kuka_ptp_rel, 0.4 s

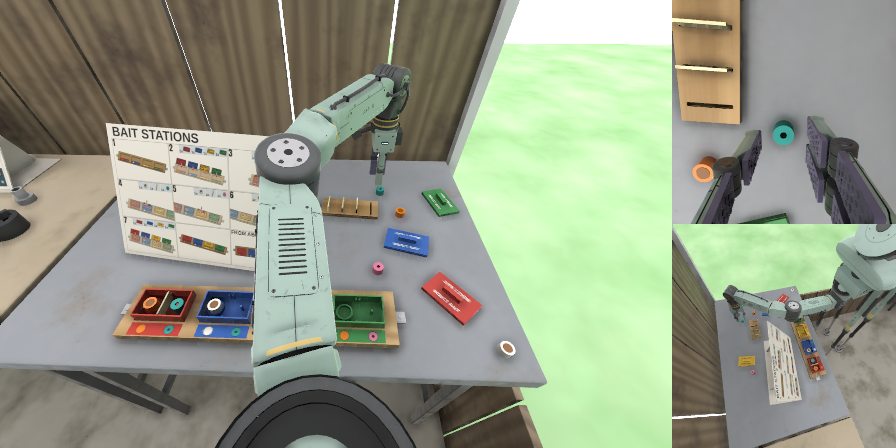R joints -5 102 94 53 -102 -94 54, 846 -246 73, 0 0 -100, 98 -21 0, 39. Torso joints 612. Base. Camera 235 -14 523, 69 -12 -72, -17 -98 0

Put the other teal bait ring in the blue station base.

PTP_REL {A1 0.04, A2 -2.65, A3 0.38, A4 1.32, A5 1.86, A6 2.12, A7 -1.16}
